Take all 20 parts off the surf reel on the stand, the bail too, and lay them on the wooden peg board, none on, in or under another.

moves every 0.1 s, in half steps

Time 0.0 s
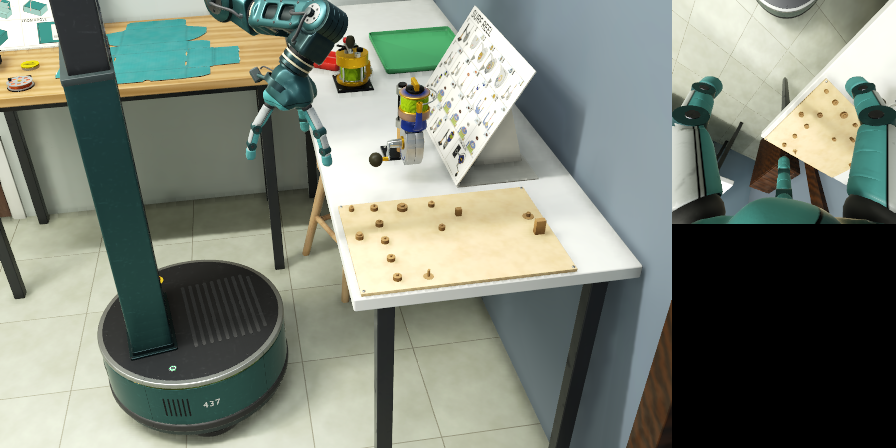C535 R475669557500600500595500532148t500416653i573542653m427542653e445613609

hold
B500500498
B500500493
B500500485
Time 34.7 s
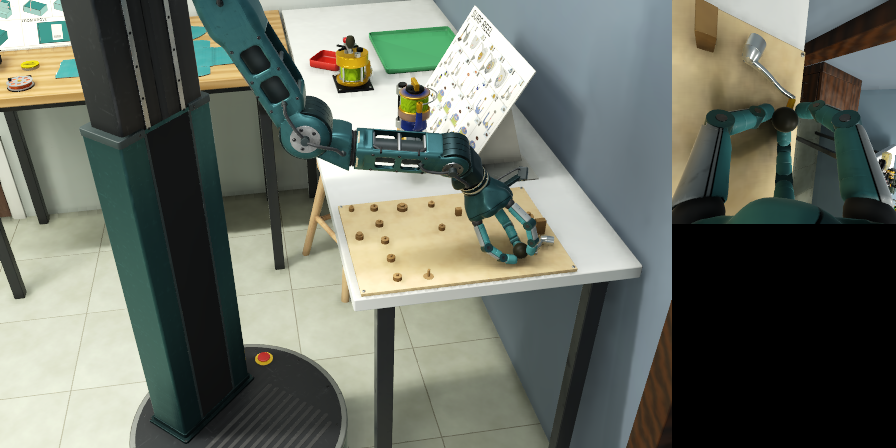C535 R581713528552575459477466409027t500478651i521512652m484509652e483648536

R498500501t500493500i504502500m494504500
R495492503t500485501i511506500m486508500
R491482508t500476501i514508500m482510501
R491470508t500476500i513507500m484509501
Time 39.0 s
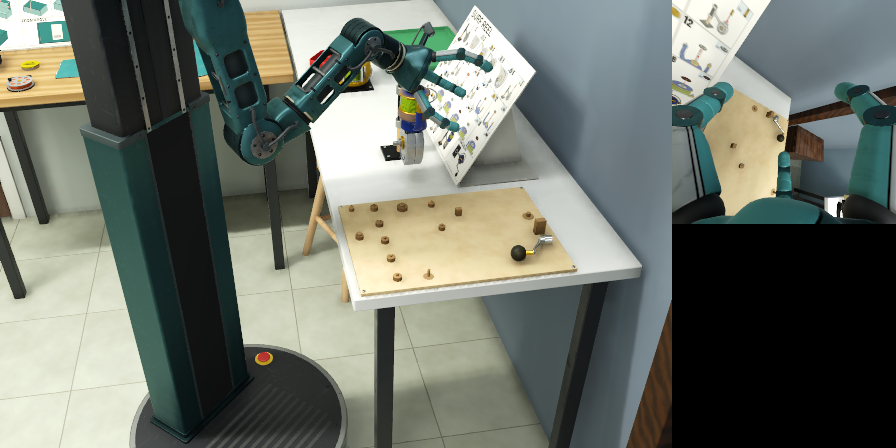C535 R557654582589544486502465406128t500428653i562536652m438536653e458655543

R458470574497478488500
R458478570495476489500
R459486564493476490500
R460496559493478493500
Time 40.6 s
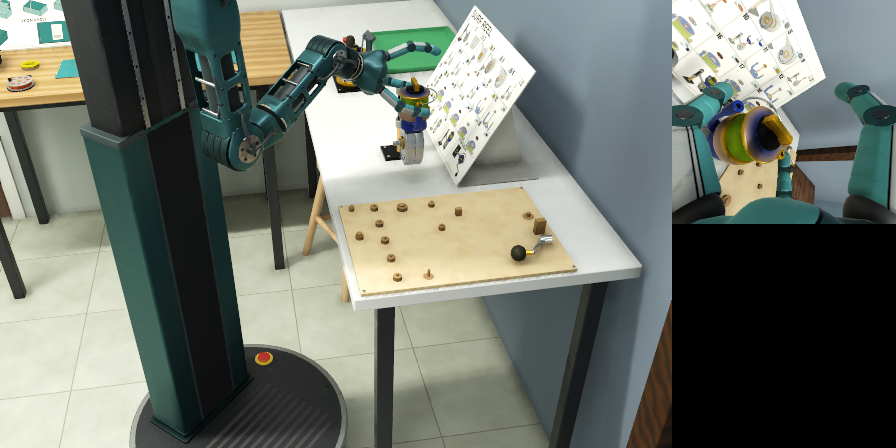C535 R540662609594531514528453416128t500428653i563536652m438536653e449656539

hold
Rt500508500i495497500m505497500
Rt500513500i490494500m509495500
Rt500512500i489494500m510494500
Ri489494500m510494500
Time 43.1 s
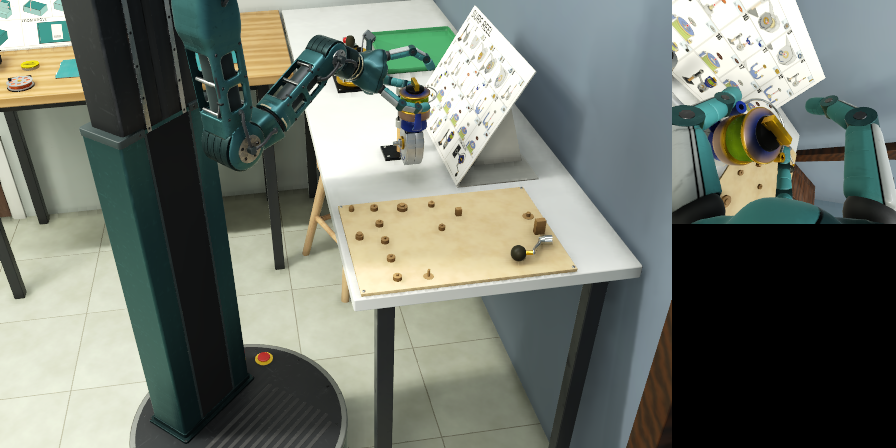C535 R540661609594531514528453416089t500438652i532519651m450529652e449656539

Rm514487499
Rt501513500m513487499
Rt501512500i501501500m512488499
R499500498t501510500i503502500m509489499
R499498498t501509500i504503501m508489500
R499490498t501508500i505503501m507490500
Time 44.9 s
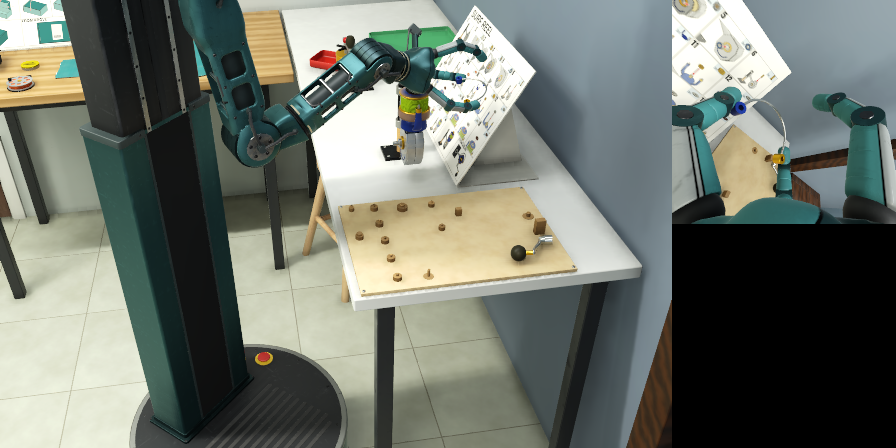C535 R563653595596524513522461410095t500437652i540523652m449530652e458655542

R553574450496504501500m506492500
R541578457494502502500t501506501m506493501
R533578463493500500500m506493501
R526578468493500500500m506493500
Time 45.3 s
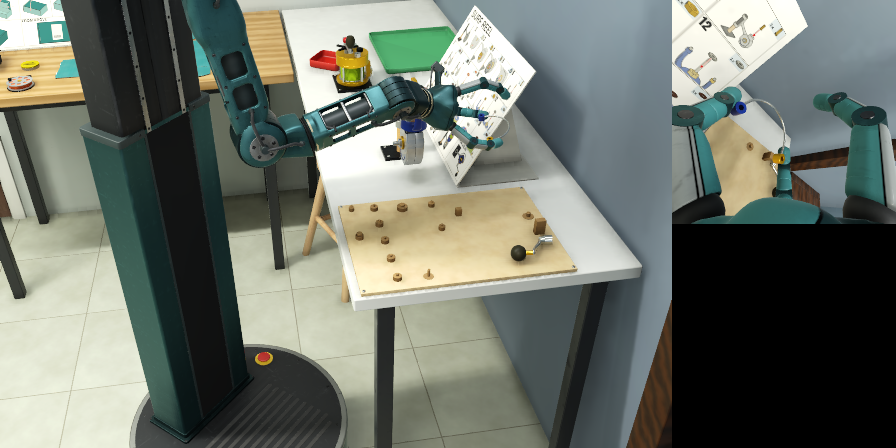C535 R575672583596524511521458412096t500437652i541523652m448530652e461655541

R523574473492500503500m507492500
R520570477492498503500m507492500
R519566482494500502500m506493500
R515562487495500503500m506493500
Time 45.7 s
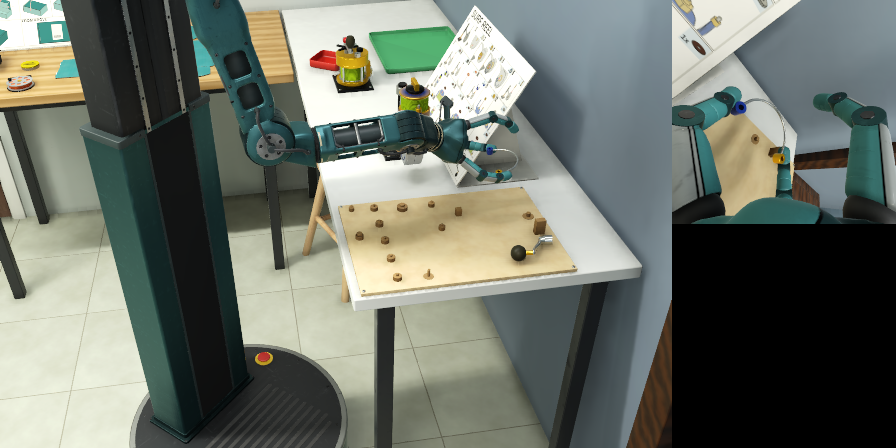C535 R579685578596526510522454414096t500437652i541524652m449530652e465654541

R513558491m506493500
R511552495498500504500m506493500
R509546499497502507500m506493500
R507542500m506493500
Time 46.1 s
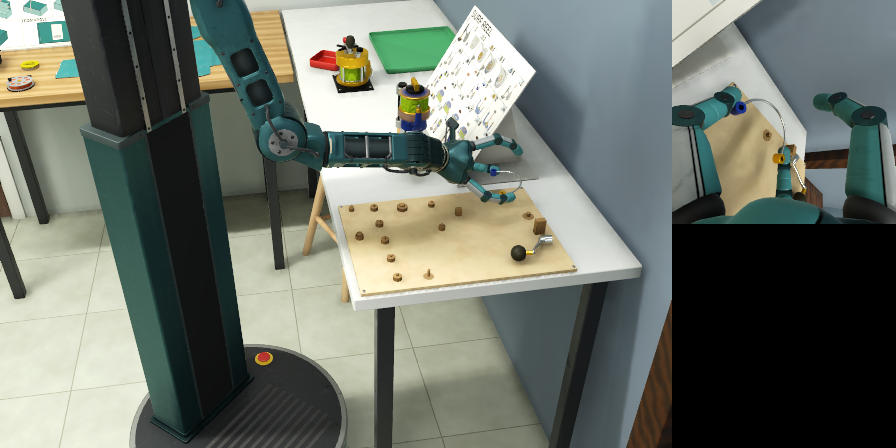C535 R583699577595529509522452415096t500437652i541524652m449530652e471653542

R503538501499500506500m506493500
R502532499m506493500
R500528500m506493500
R500522500m506493500
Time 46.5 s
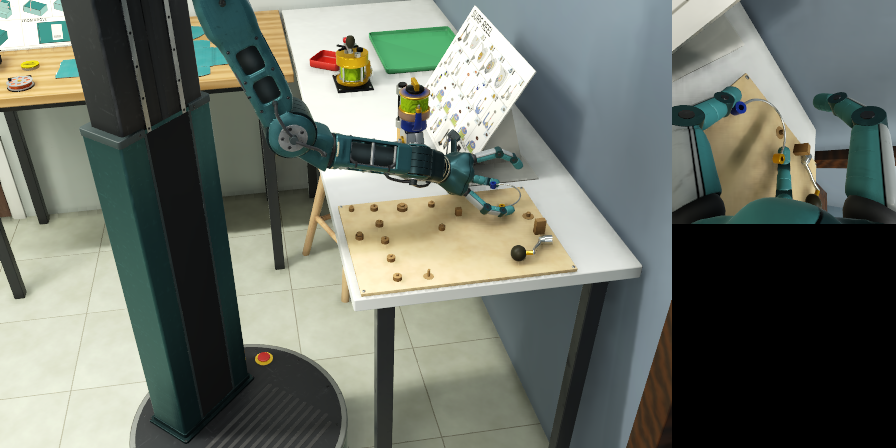C535 R583706577595531509523452415096t500437652i541524652m449530652e475651543

R500514500m506493500
R500508500m506493500
Rm506493500
Rm506493500
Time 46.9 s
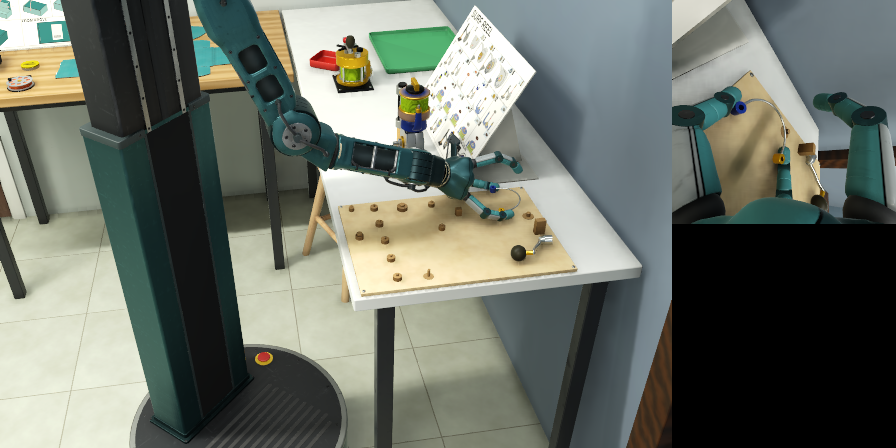C535 R583708577595531509523452415096t500437652i541524652m449530652e476651543

Rm506493500
Rt500504500m505494500
Rt500501500m502498500
Rt500499500m499500500
Rt500499500i501501500
Rt500498500i502501500m499501500
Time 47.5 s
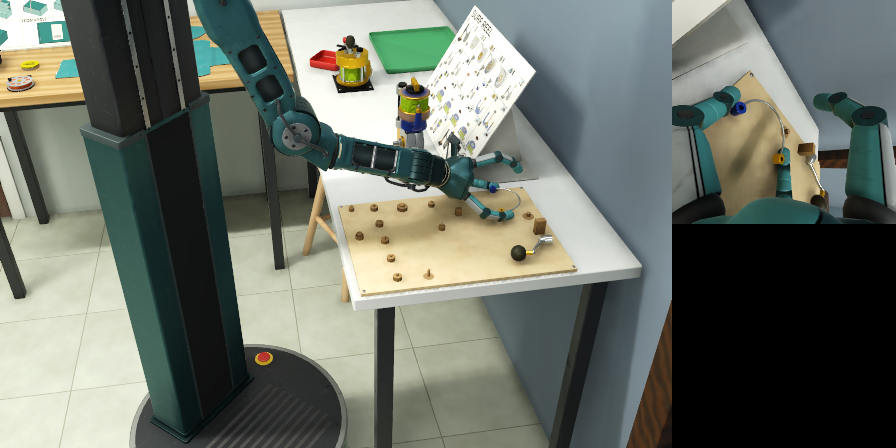C535 R583708577595531509523452415099t500436652i541524652m447531652e476651543

Rt500497500i503502500m499501500
Rt500494500i507504500m496502500
Rt500489499i516509500m491505500
Rt500487499i517510500m491505500
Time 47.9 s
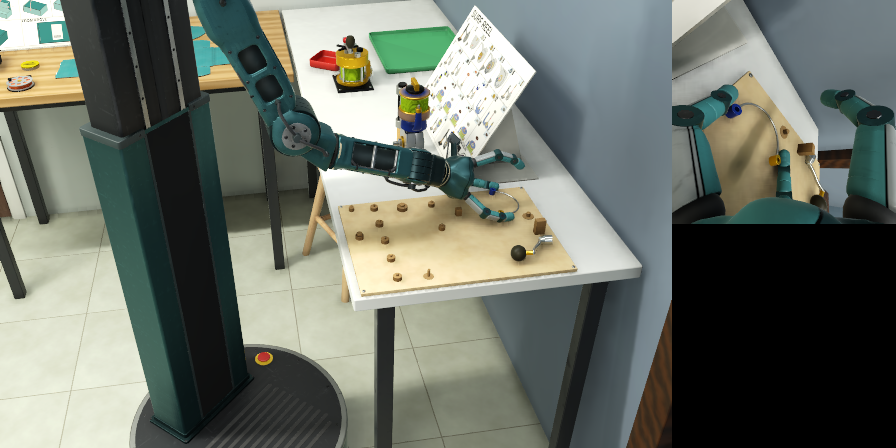C535 R583708577595531509523453415114t500432653i552530652m441534652e476651543

Rt500487498m495503500
Rt500492499m499501501
Ri502501500
Rt500502500
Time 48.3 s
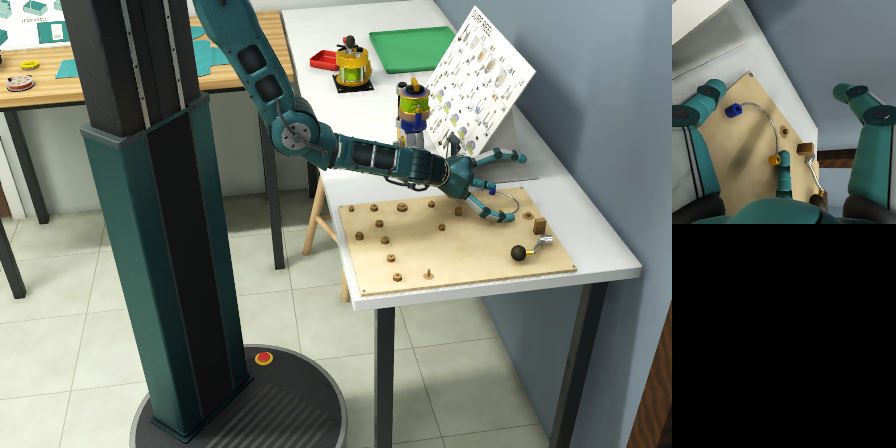C535 R583708577595531508523452416129t500421651i561535652m440534653e476651543

Rt500505501
Rt500506501
R500502500t500508502i498499501m501500500
R500502500t500513502i489494502m510494501
R500500500t500519502i480488501m519489501
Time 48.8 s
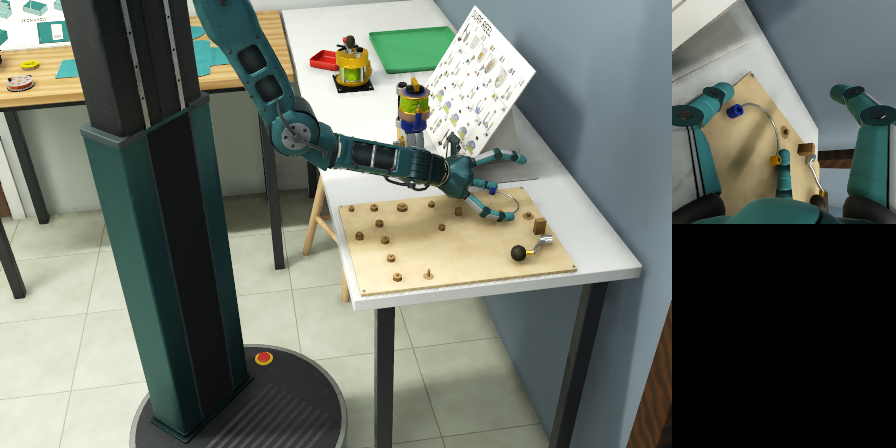C535 R583708577595531509523452415114t500432653i555532654m445532654e476651543

R502498499t500520501i477487500m523487500
R501490497t500496499i509505499m491505499
R502478496i517510499m482511498
R501472497t500490498m479512497
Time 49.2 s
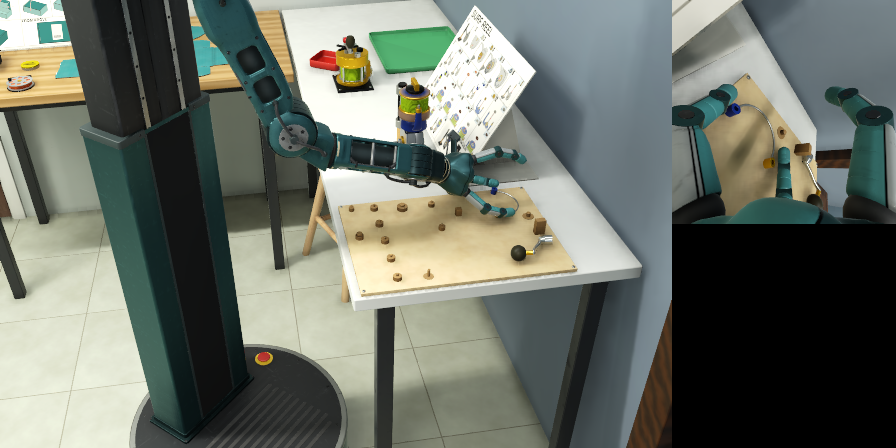C535 R583706577595531509523452415112t500432653i553531654m446531654e474651543

R500470500t500497499m492505498
R500480500m499500500
hold
hold
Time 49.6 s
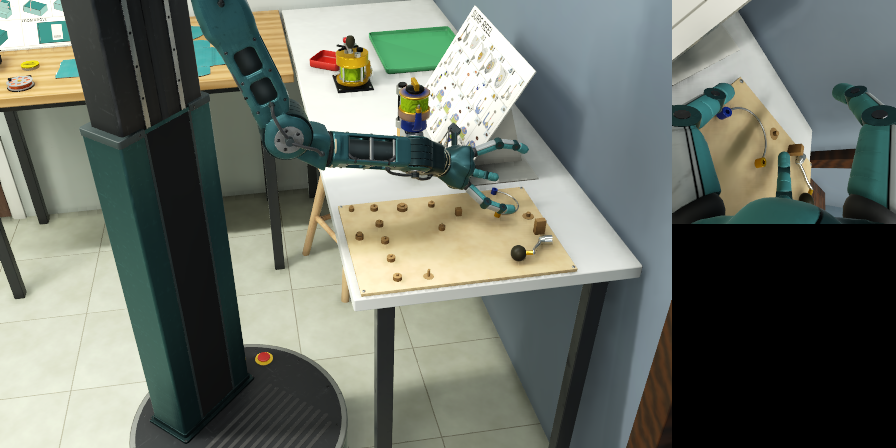C535 R583702577595531509524452415125t500429652i560535653m438536652e472652543

hold
R501480497t500505501i498499500m502499500
R499460496502500503500t500510501i493496500m507496500
R494446492502502511500t500513500i490494500m510494500
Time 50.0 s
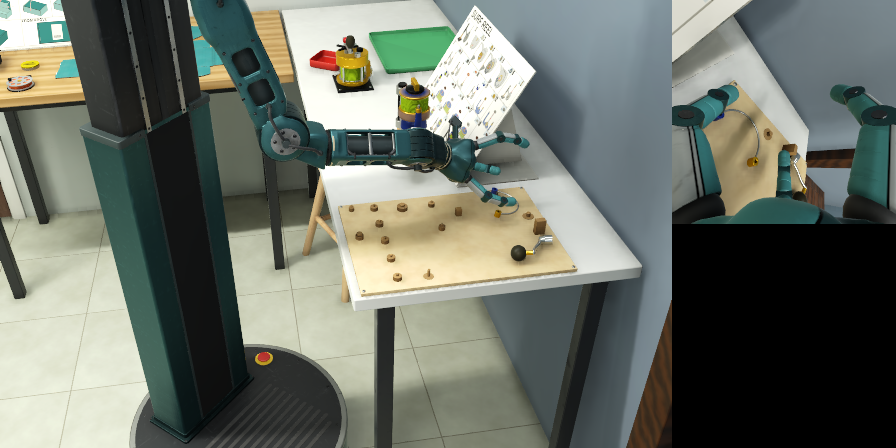C535 R583698576594532509524453415118t500434653i558534653m441534653e471653542

R489440491504506517500t500509500i490494500m510494500
R481436496507510524500i490494500m510494500
R475436505512510533500t500503500i490494500m510494500
R466434518514512539500t500504500i490494500m510494500
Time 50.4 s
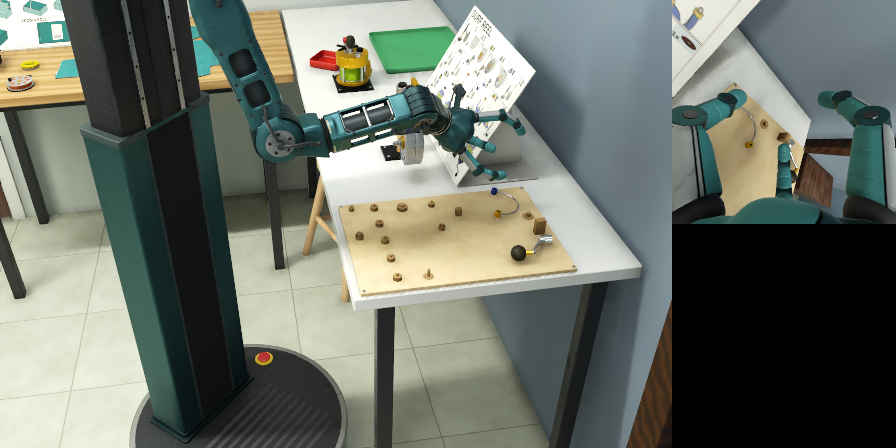C535 R578683576586551506527465410090t500444653i544525653m455526652e469653542

R461430529516516542500t500507500i496498500m509495499
R452426540518518544500t500508500i496497500m504498500
R444422545519518545500t500510499i497498498m503498499
R436422551519520545500t500505499i491495498m507496499
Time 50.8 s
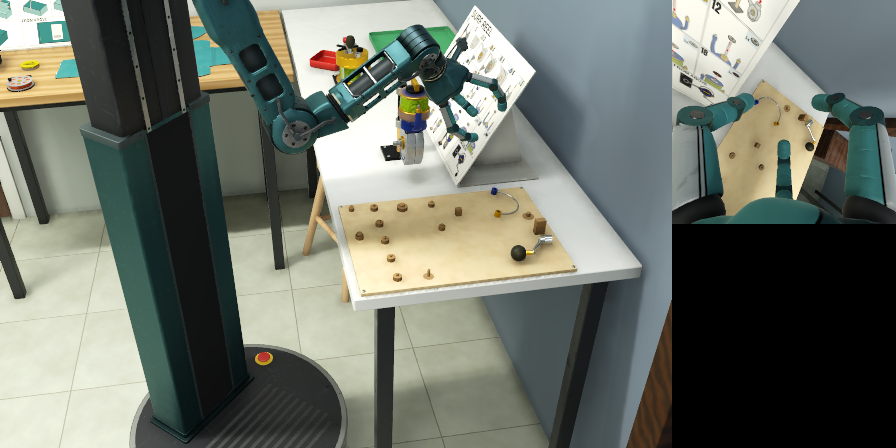C535 R566667584566575504523485404073t500454652i538522652m461522652e475651545

R431426552516522545500t500518496i475486491m525486491
R428436551515524543500t500503500i499499500m502499500
R429448548512524543500t500499500i507504501m493504501
R437462543509522542500t500493501
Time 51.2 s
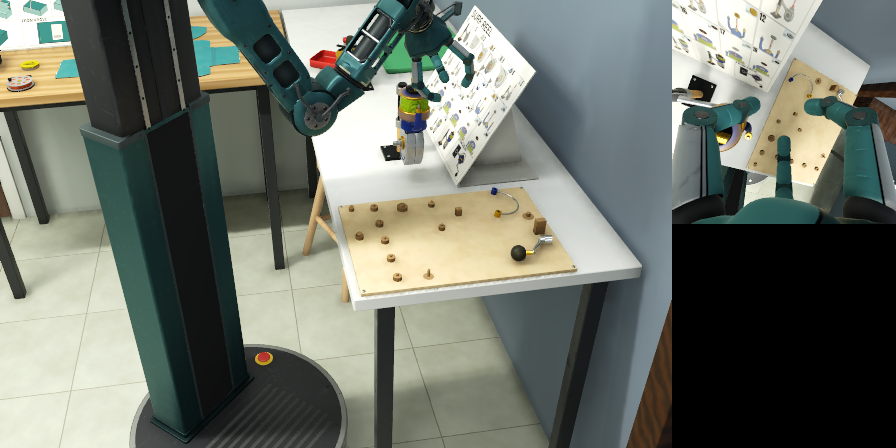C535 R550655594540592503508499400063t500459651i533519651m466519651e483646553

R447478536508520540500
R460492527504516538500m498501500
R471498522500512536500
R483502514499508530500
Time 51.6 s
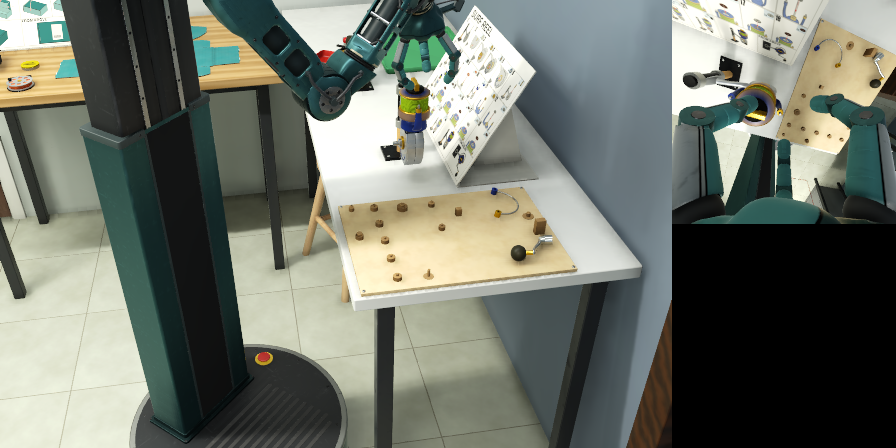C535 R541654600514599501496502400070t500457651i537521651m463522651e489642558

R491508508498506526500
R495518503499504520500
R498524501500502514500
R500526500
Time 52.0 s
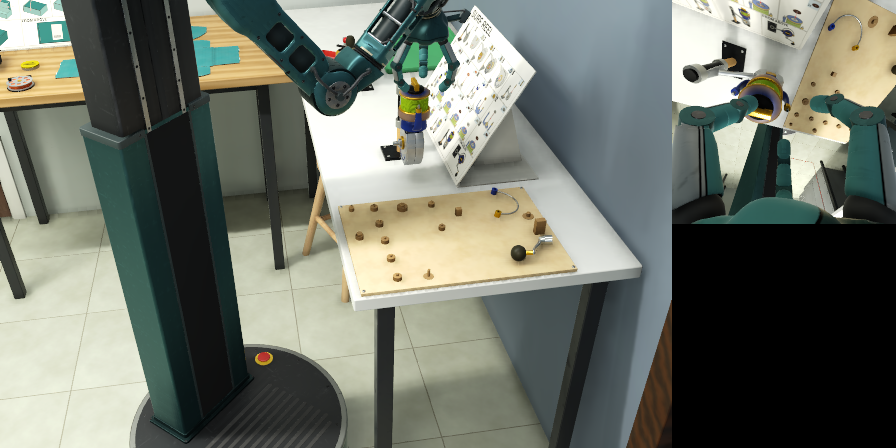C535 R540658601500600500493500400070t500457651i537521651m463522651e492640559

R500524500499500503500
hold
R500504500
hold
hold
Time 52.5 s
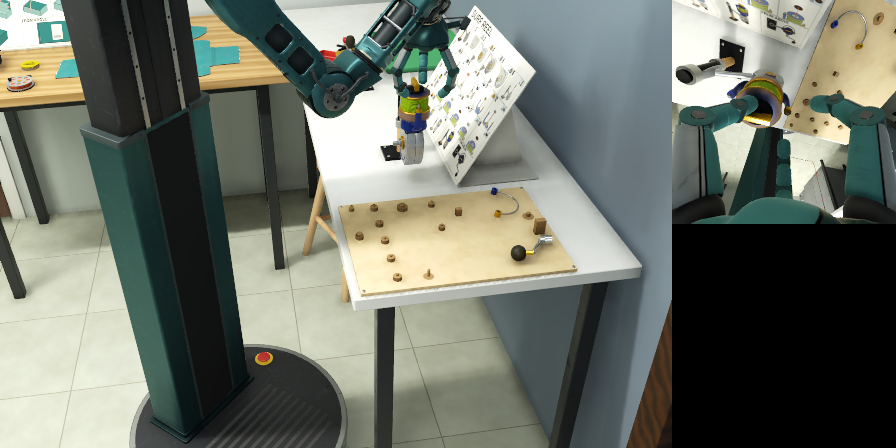C535 R540660601500600500493500400070t500457651i537521651m463522651e491640559

R495500503
R490500510
R487500509
R487500506
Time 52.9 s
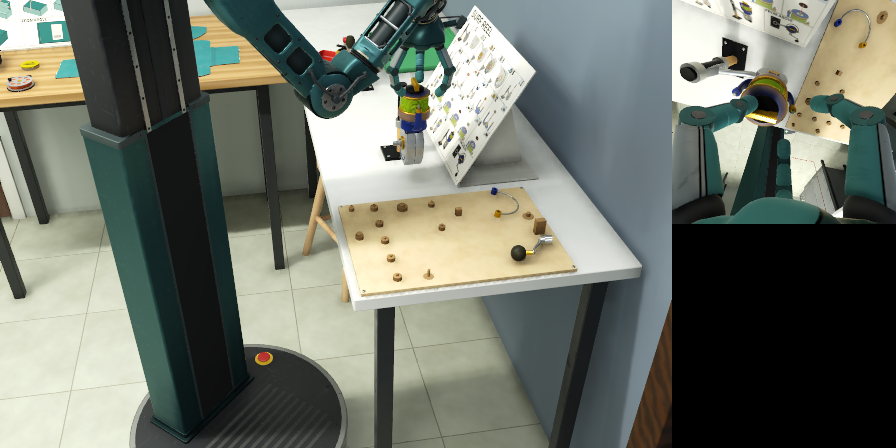C535 R538660602500600500494500400070t500457651i537521651m463522651e490641559

R486500505
R482500502
R476500500500502500500
R468498495500506500500
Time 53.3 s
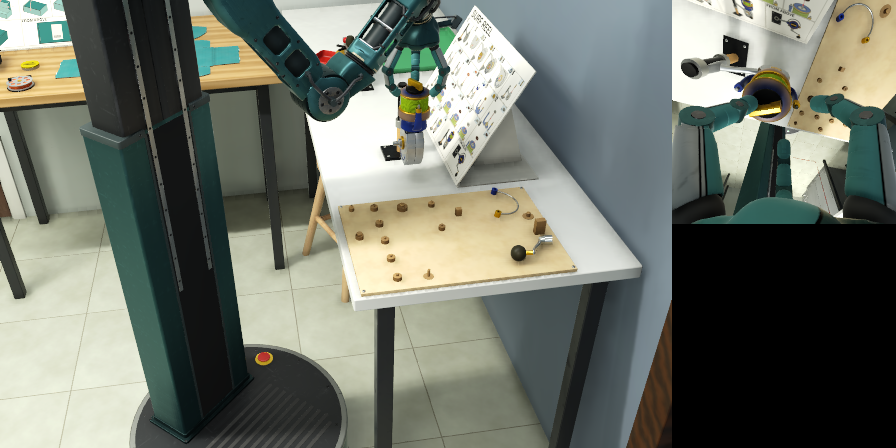C535 R535660602500600500491500400070t500456651i537521651m463522651e488642559

R464498486500510500500
R466500475500516500500
R478500467499518503500
R492500464499520503500t500503499
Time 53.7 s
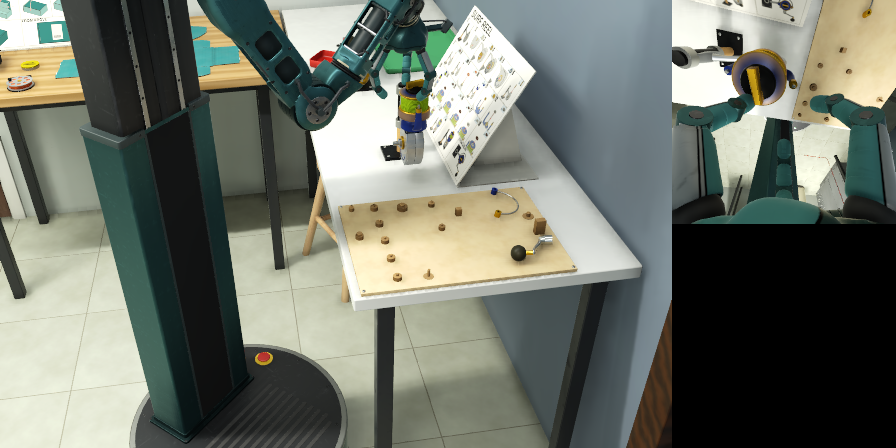C535 R529660597500600500479500402072t500454652i537521651m463522651e483646556

R506500467500520500500t500504499
R516500474500520500500t500505499
R527500486500518500500
R533500499500516500500t500503500
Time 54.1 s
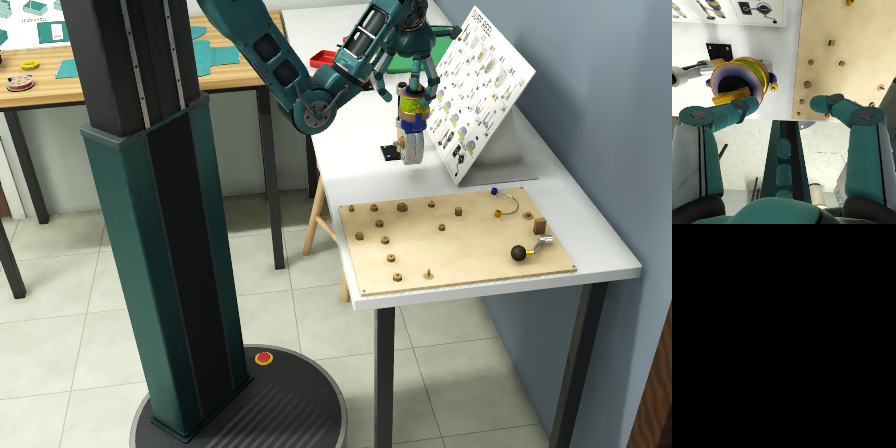C535 R533660593500600501466500406068t500459650i537521651m463522651e483646554

R532500515499510498500
R527500525
R516500535t500497500
R504500538500500500500t500496501
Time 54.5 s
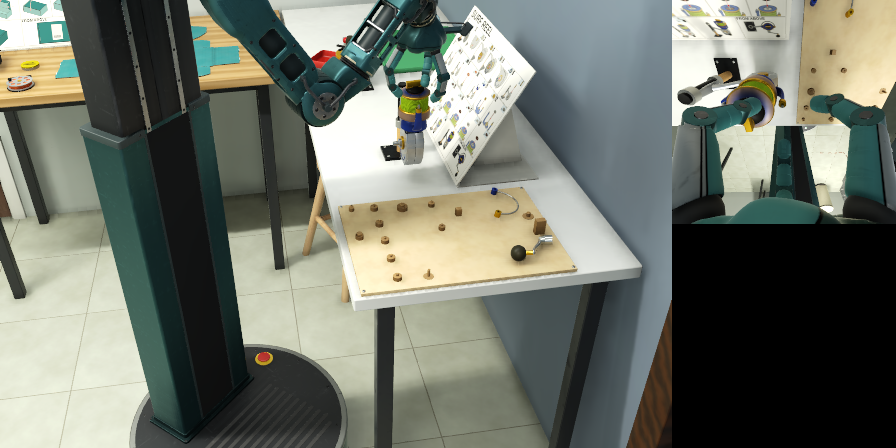C535 R538660598500600500463500407067t500461650i537521651m463522651e486644557

R489500534t500495501
R476500529t500494501
R466500518
R461500507t500495501
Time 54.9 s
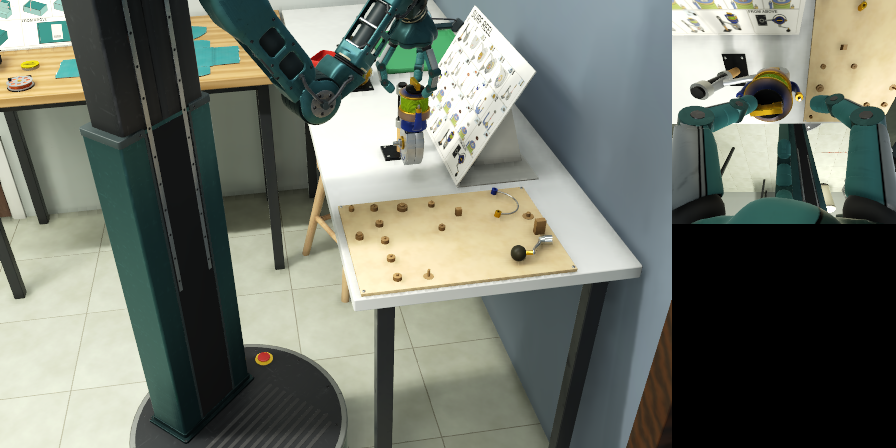C535 R533660603500600500463500407071t500455651i537521651m463522651e484644560

R463500491
R469500480
R481500469t500502499
R491500462t500504499
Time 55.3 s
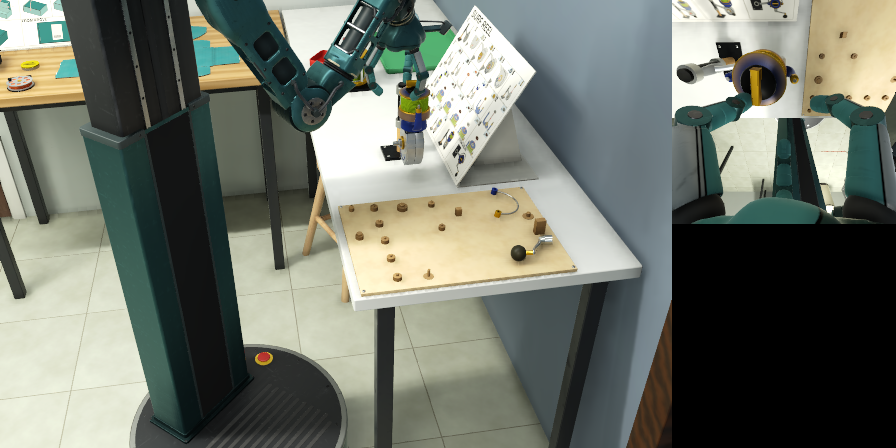C535 R528660599500600500463500407073t500451652i537521651m463522651e480647557

R506500462t500506499
R519498468t500507499
R530498477t500507499
R538498489
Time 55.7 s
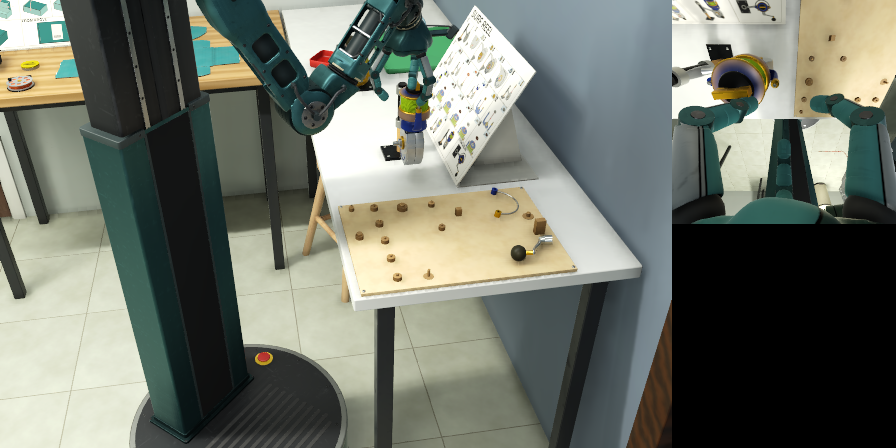C535 R530660594500600500464500407069t500457651i537521651m463522651e481647555

R539500505t500502500
R534500518
R523500530t500498501
R510500537t500497501
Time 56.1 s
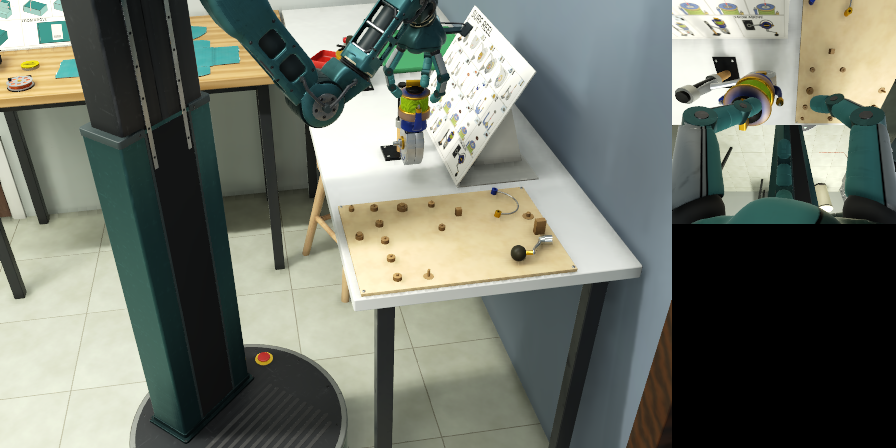C535 R537660596500600500463500407066t500462650i537522651m463522651e486644557

R496500537t500495501
R484500533t500494501
R474500525t500494501
R464500515t500495500
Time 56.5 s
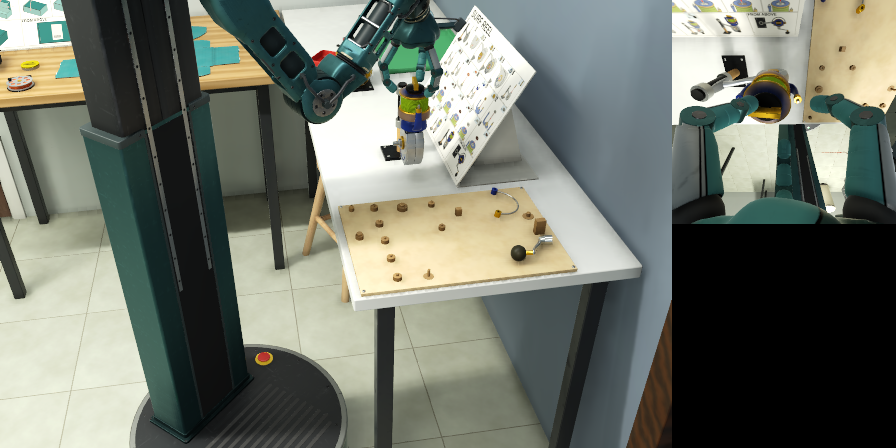C535 R535660603500600500463500407069t500457651i537522651m463522651e485644560

R461500500t500496500
R464500486
R475500474t500501500
R484500465t500503500
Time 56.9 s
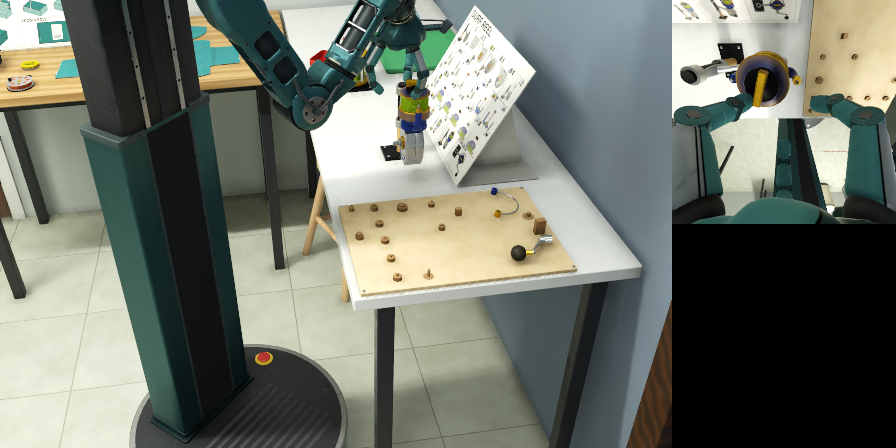C535 R528660600500600500463500407073t500451652i537521651m463522651e480646558

R499500462t500505500
R512500465t500506500
R524500471t500507499
R534498482t500506499
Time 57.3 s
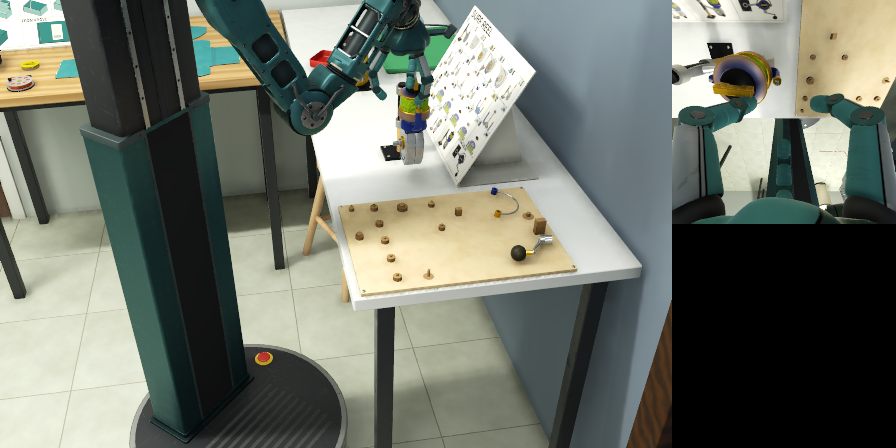C535 R530660594500600500464500407069t500457651i537522651m463522651e481647555

R540498495
R538500510
R530500523
R518500534t500497500
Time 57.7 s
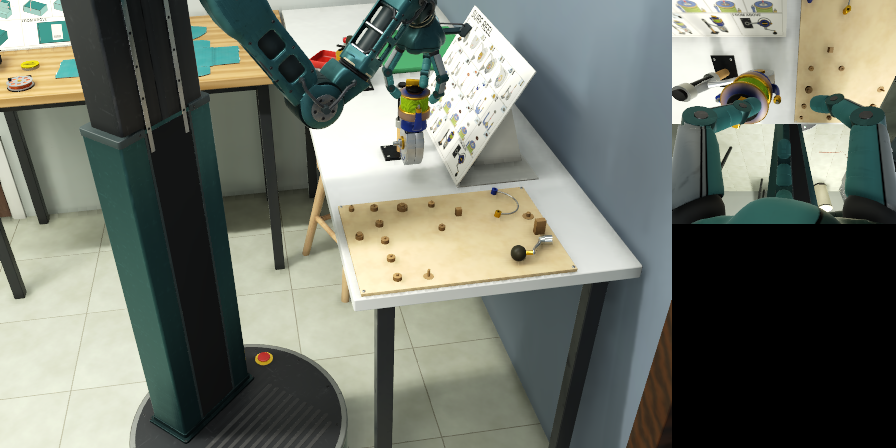C535 R537659596500600500463500407067t500461650i537522651m463522651e485644556

R504500538t500496501
R492500534t500495501
R483500528t500494501
R479500519
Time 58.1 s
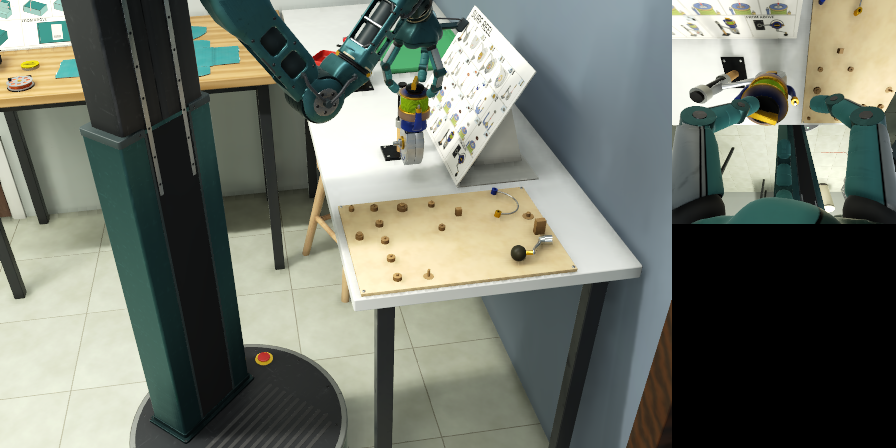C535 R536659602500600500463500407068t500459651i537522651m463522651e486643560

R480500509t500495501
R485500503
R490500500
Rt500501500
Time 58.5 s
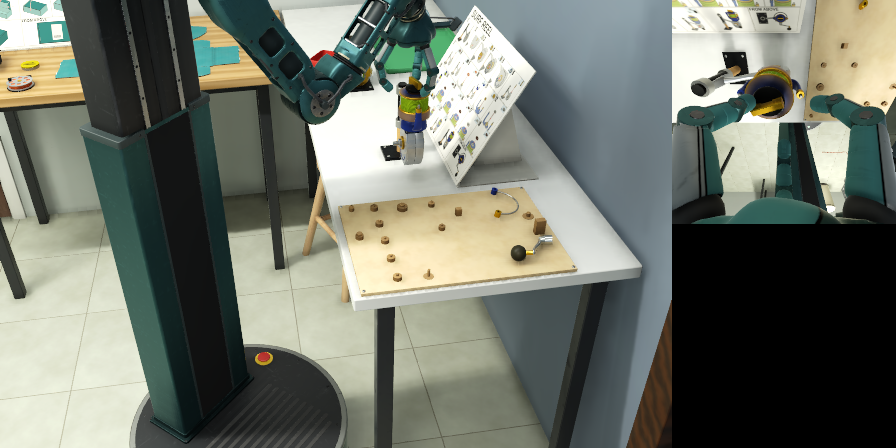C535 R533659603500600500463500407071t500454652i537522651m463522651e484644560

Rt500502499
hold
Rt500502499i500500499m500500499
R503502505t500506494i495497492m505497492
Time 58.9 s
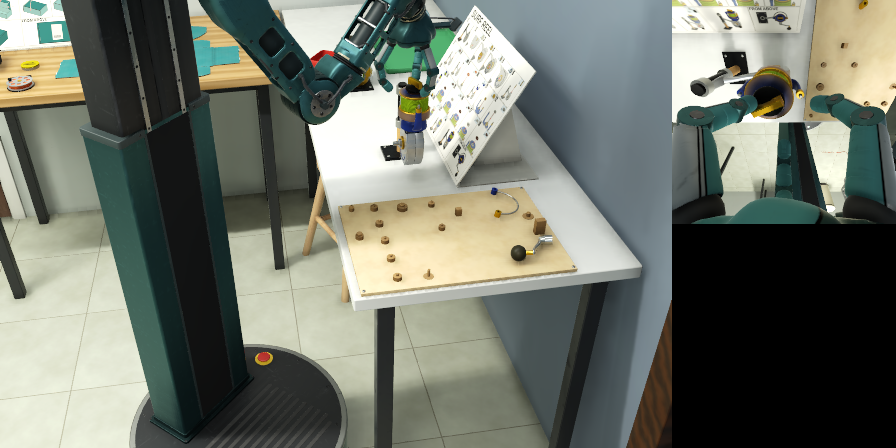C535 R533659603500600500463500407069t500457651i537521650m463521650e484644560

R508504512t500510489i490494486m510494486
R510506515t500511489i494497494m506497494
R511506517t500512495i489494496m511494496
R511508517t500497502i500500497m500500497
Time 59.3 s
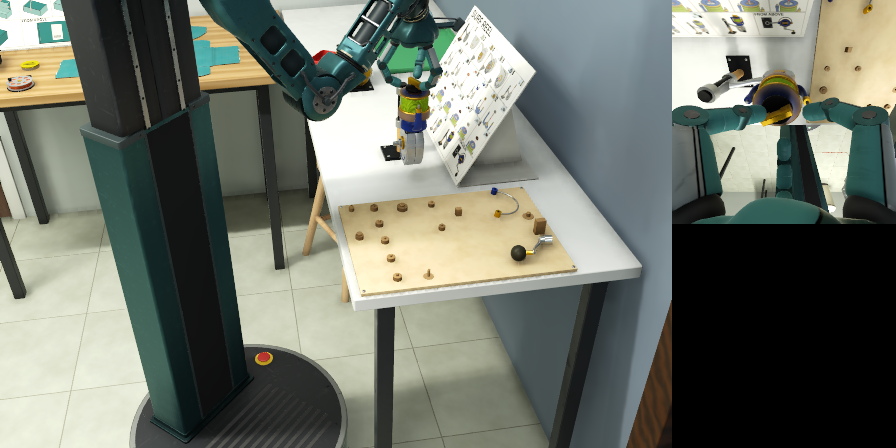C535 R535661607500600500463500407043t500471640i526515641m474515641e485643561

R509512513t500496499i499500495m501500495
R506514508t500497496
R503518505t500506495i495497496m505497496
R501518502t500503498i501500500m499500500
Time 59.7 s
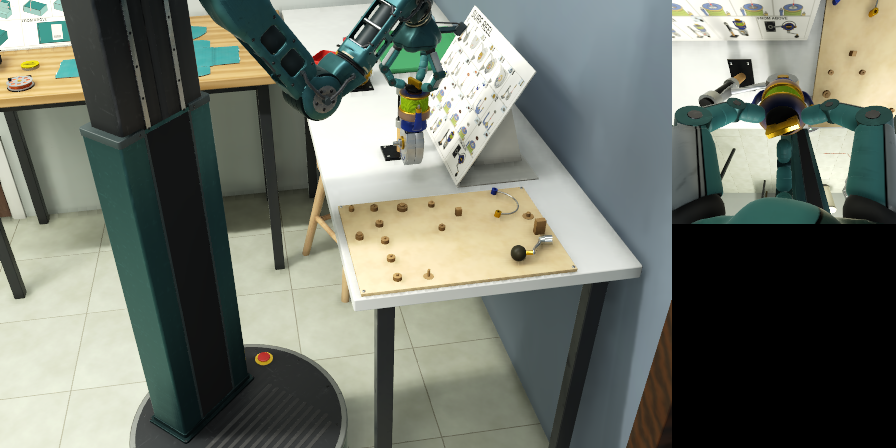C535 R537664608500600500463500407045t500468638i526515636m474515636e485643562

R500514500t500501499
R500508500
R500504500
hold
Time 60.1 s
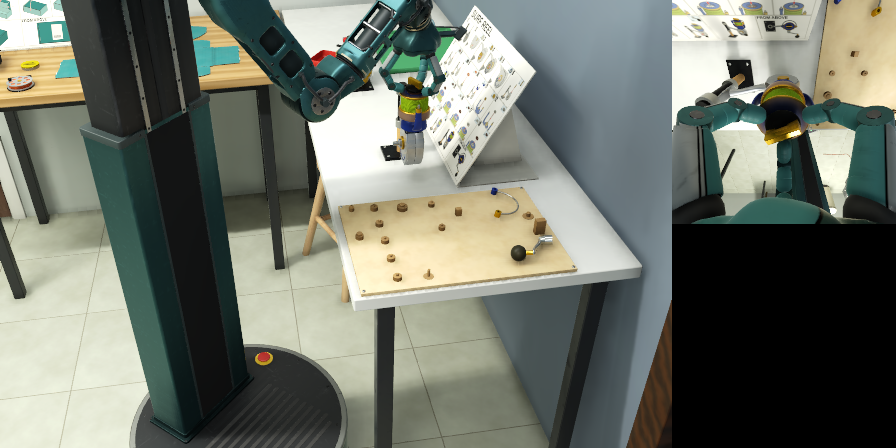C535 R537666608500600500463500407046t500469637i527516636m473516637e484644561

hold
Rt500502500i499500500m501500500
Rt500506500i496497500m505497500
hold
Rt500505500i496497500m505497500
Rt500499500i496497500m501500500
